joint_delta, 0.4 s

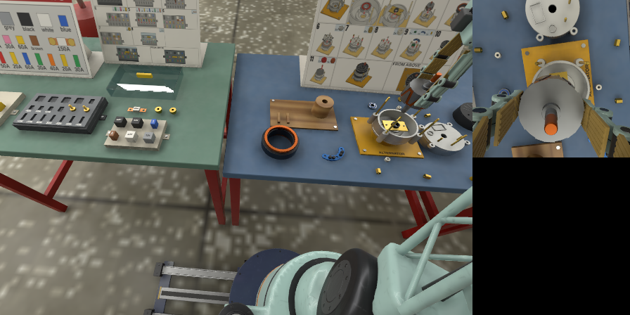R joints 29 21 114 1 44 -104, 593 -315 1011, 3 -1 -100, -96 28 -3, 86. Torso joints 28. Base. Camera 49 214 1443, 53 3 -85, 7 -100 0

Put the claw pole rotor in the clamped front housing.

R503509527491473497489 B500500500
